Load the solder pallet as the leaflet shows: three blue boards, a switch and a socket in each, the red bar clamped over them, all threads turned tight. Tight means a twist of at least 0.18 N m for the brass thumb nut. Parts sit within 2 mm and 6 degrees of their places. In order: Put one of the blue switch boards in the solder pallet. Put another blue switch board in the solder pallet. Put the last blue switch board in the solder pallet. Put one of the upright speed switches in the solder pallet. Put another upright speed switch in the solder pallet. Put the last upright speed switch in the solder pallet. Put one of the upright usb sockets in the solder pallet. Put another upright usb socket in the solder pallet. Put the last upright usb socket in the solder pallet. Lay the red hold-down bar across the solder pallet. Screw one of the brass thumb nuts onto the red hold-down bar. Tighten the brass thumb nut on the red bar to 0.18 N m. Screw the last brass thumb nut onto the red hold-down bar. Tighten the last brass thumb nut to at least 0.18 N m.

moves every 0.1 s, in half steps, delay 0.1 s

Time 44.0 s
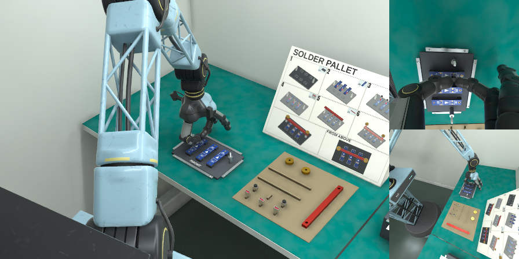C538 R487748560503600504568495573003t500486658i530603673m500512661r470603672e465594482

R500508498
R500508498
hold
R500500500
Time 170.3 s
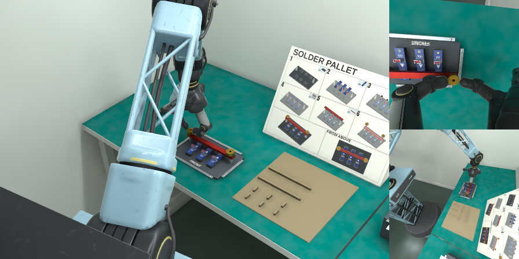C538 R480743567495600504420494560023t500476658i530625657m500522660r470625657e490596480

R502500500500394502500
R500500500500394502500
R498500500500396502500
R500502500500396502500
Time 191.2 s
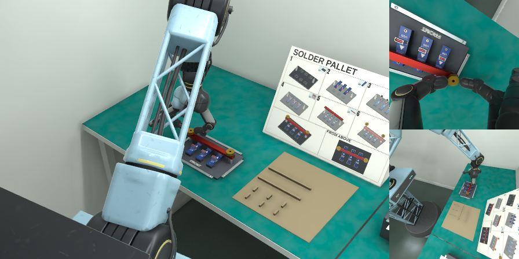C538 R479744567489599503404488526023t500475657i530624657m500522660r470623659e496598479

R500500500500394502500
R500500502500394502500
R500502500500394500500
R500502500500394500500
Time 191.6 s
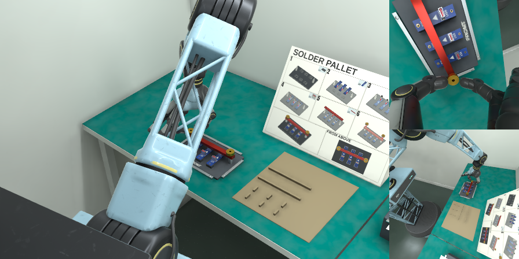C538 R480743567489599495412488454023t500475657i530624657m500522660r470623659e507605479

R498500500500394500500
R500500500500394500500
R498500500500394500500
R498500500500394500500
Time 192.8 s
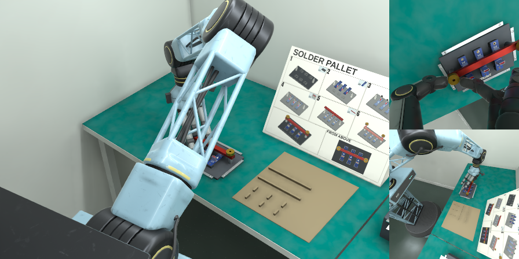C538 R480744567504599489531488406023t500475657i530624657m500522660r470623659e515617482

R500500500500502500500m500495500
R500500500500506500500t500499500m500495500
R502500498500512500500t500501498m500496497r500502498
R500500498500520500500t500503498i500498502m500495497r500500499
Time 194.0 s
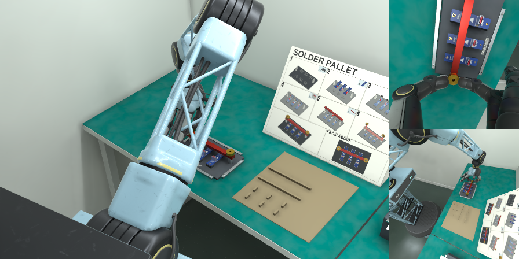C538 R480744567496600496436494424018t500477658i530613666m500518660r470617664e510608480

R500500498500606498500t500508496i500496503m500490496r500495504
R500500498500606500500t500509496m500489495r500493505
R500500498500606500500
R500500498498606500500t500510495m500488494r500498501
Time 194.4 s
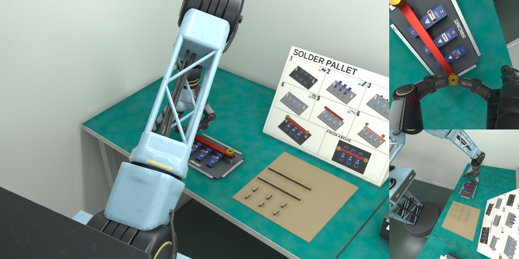C538 R480743567495600499401495487018t500477658i530609669m500518660r470611668e502602480

R500500498498606498500i500498501m500487494r500497501
R500500498500606498500t500510495m500486493r500496502
R500500498500606498500t500511494i500497502m500485492r500494503
R500500498500606500500i500496502m500484492r500494504
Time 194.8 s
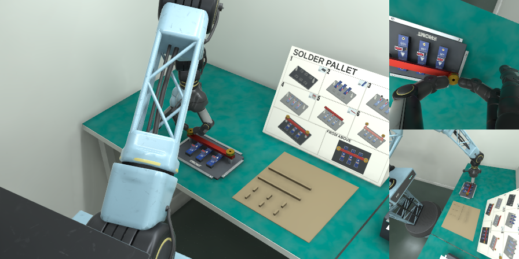C538 R480743567495600503418494557018t500477658i530607670m500518660r470607670e491597480

R500500498498606500500i500496502m500483491r500494503
R500500498498606498500t500512493i500496502r500495503
R500500498498606498500i500495502m500482490r500496502
R498500498500606498500t500513493i500495502m500481490r500496502
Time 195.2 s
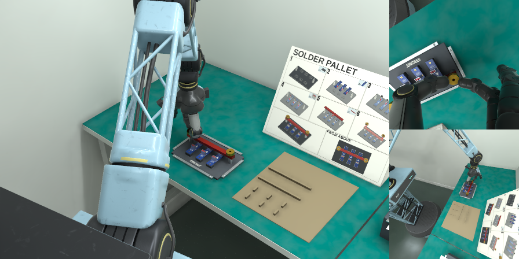C538 R480743567498600505478495598017t500478659i530602673m500518660r470600674e479594481

R498500498500606498500i500495502
R498500498500606498500i500496502r500497501
R498502500500604498500
R498502500500604498500
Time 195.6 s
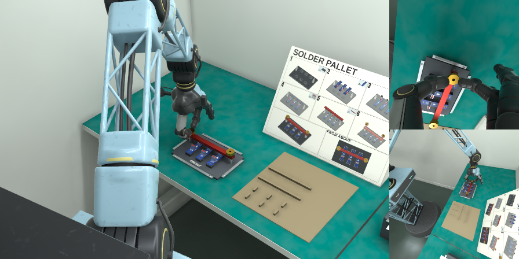C538 R480743567502600505550495586017t500478659i530596675m500518660r470596676e466594482

R498502500500602496500
R498502500502600494500
R498502500503598492500
R498502500501598490500
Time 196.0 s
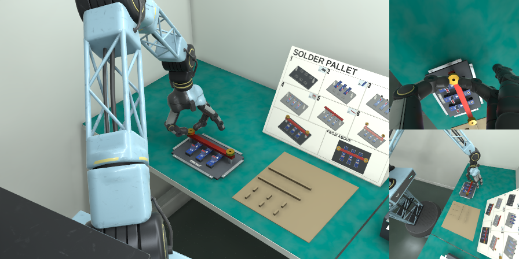C538 R480744567508600502597492524017t500478658i530595676m500518661r470595676e448597484

R498502500499600492500
R500502502498600494500
R500502502500586496500
R500502500500566498500
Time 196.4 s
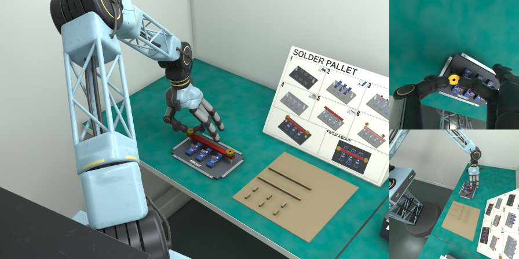C538 R479744567510599495591489459017t500478658i530595676m500519661r470595676e436604486

R502502500500554498500
R502502500500550500500
R502502500500548498500
R502502500500548500500
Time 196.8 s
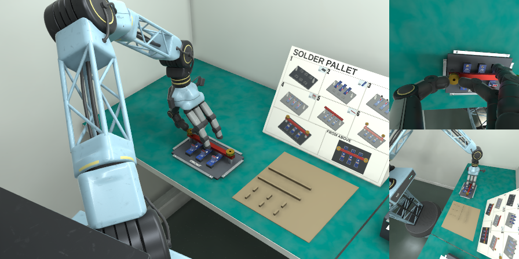C538 R479744567508599492570489429017t500478658i530595676m500519661r470595676e433608488

R502502500498548500500
R500502500498550500500
R500502498500550498500
R500502498500550498500m500480487r500499500
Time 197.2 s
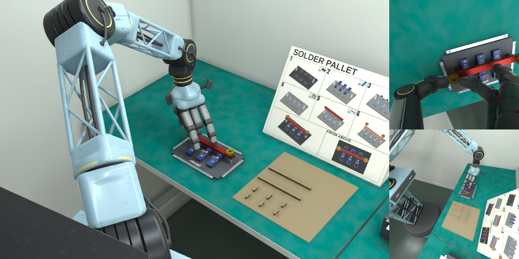C538 R479744567505599489546488412017t500478658i530595676m500519661r470595676e432611489

R502502498500548500500
R502502498500548500500
R502502498502550500500
R502502498504550500500
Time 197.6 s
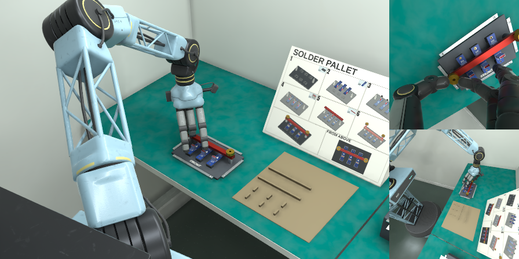C538 R479744567502599489514489402017t500478658i530595676m500519661r470594676e430613490

R502502496504542500500e488506499
R500502498502530500500
R500500500500496500500
hold
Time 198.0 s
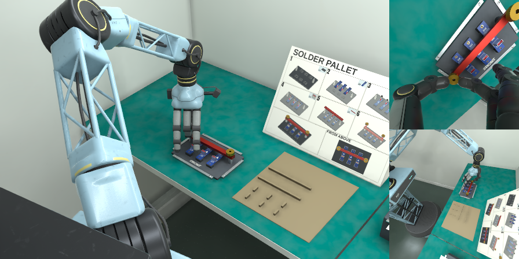C538 R479744567499600491489491401018t500478658i530595676m500519661r470594676e429614490

hold
hold
hold
R500500500500504500500
R500500500500508500500
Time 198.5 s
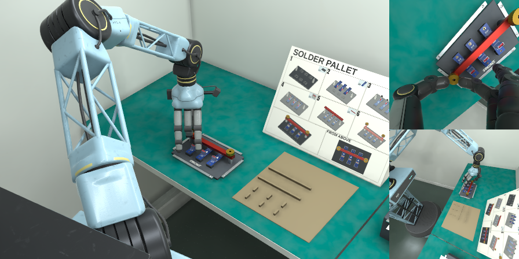C538 R479744567499600491496491401018t500478658i530595676m500519661r470594676e429614490

R500500500500514500500
R500500500502518500500
R500500500502524500500
R500500500500496500500
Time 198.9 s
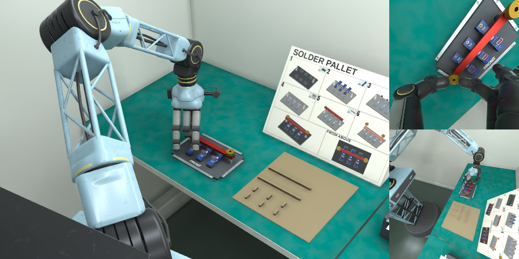C538 R479744567498600492486492401018t500478658i530595676m500519661r470594676e429614490

R502500500498486500500
hold
hold
hold
Rt500508496m500486492
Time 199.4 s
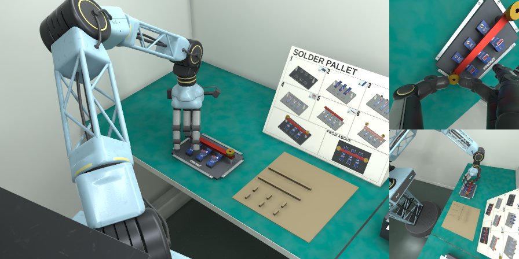C538 R479744567499600491490491401018t500478658i530595676m500519661r470594676e429614490

Rt500502499m500496498
Rt500499500m500501500
hold
Rt500498500m500501500
Rt500498500m500502500
Rt500496500i500511494m500504500r500511495
Ri500519489m500504499r500520489
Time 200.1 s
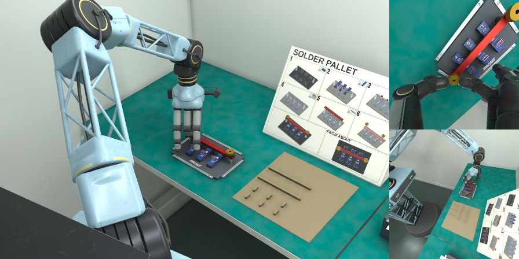C538 R479744567499600491490491401020t500477658i530595676m500520661r470594676e429614490

Ri500520488
Ri500518488r500515490
Ri500511492r500511492
Ri500507494r500509493
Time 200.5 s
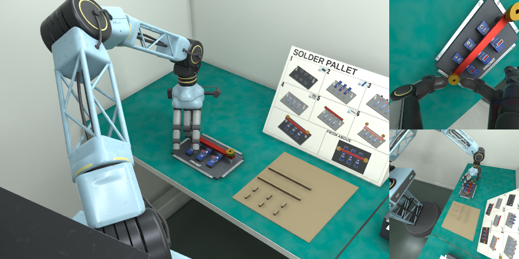C538 R479744567499600491490491401027t500474658i530617663m500524660r470614665e429614490

Rr500506495
Rr500504497
Ri500502499
hold
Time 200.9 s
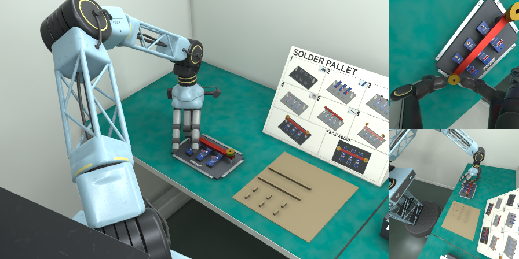C538 R479744567499600491490491401028t500474658i530624658m500524660r470624657e429614490

hold
hold
hold
Ri500502498
R500498500
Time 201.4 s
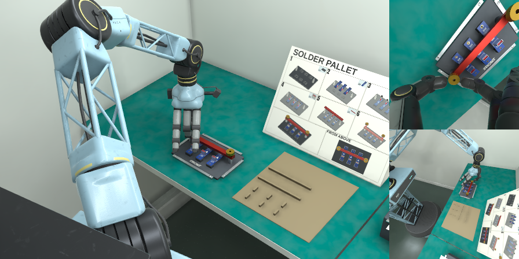C538 R479744567499600491490491401028t500473658i530623659m500524660r470625657e429614490

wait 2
R500500500
hold
R500498500
R500490500
R500476500
R500452498
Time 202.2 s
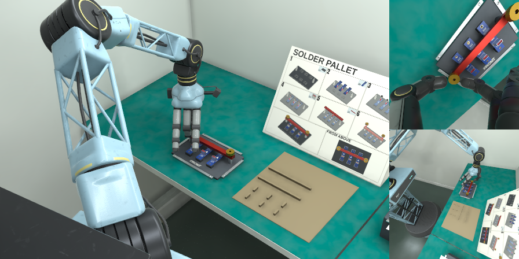C538 R479743567499600491490491401028t500473658i530623659m500524660r470625657e429613489

R500432494
R499418482
R497418466
R494420453
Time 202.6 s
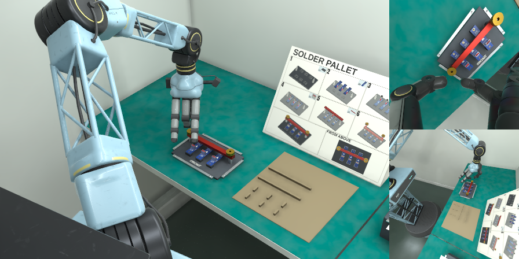C538 R479731565499600491490491401028t500473658i530623659m500524660r470624657e428606485

R492428451
R495450463
R498474480
R501492492
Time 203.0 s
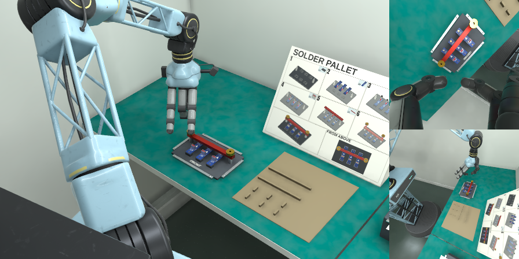C538 R478717557499600492490492401028t500473658i530623659m500524660r470625657e426593476

hold
hold
hold
hold
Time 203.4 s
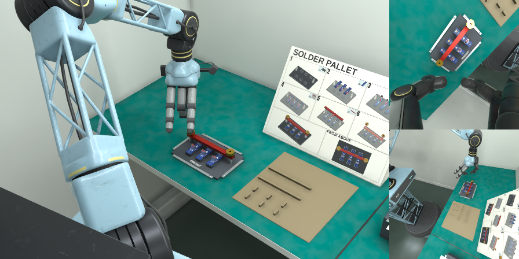C538 R478716556499600491490491401028t500473658i530623659m500524660r470625657e426593475

hold
hold
hold
hold
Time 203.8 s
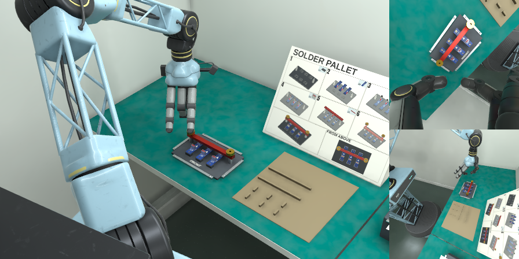C538 R478716556499600491490491401028t500473658i530623659m500524660r470625657e426593475

hold
hold
hold
hold
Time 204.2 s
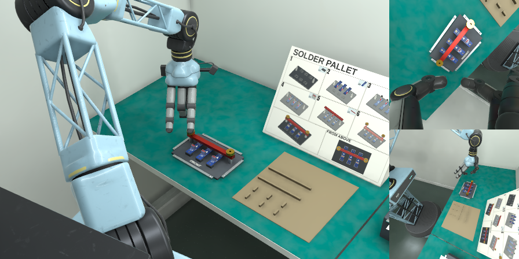C538 R478716556499600491490491401028t500473658i530623659m500524660r470625657e426593475

done
